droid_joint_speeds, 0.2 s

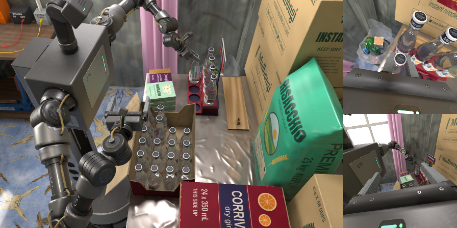R joints 44 55 -5 140 -43 37 -82, 329 -158 552, -11 99 -7, 99 12 11, 110. L joints 93 83 -118 123 -35 -51 -48, 487 534 213, 67 30 -68, 41 -91 0, 29. Torso joints 802. Base. Camera 585 -768 1279, -11 62 -78, 98 20 1

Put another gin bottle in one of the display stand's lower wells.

[0.00, 0.00, 0.00, -0.01, 0.00, 0.00, -0.01, 0.00, -0.08, -0.03, -0.03, -0.04, 0.16, -0.02, -0.08, 1.00, 0.000, 0.000, 0.000, 0.00]
